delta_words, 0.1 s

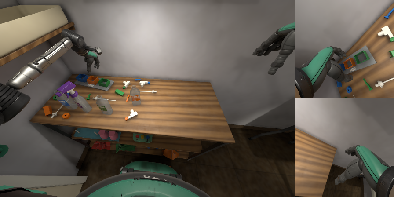R 395 187 309, 0 100 0, 28 0 96, 96, tips 15 -12 123, 21 106 124, 4 106 125, -13 107 122, -28 104 102. L -358 377 544, -30 94 -14, -11 -18 -98, 72, tips 15 -3 125, 24 -90 126, 7 -90 125, -10 -40 66, -22 -39 60. Base. Camera 543, -1 78 62, 100 1 0

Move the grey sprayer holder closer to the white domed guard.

R right 0t500500500 L left 40 down 49 away 26 tipaway 7 cw 7 tipleft 1 open 1t500500500i500500500m500499500r500500500l500500500 B500500500
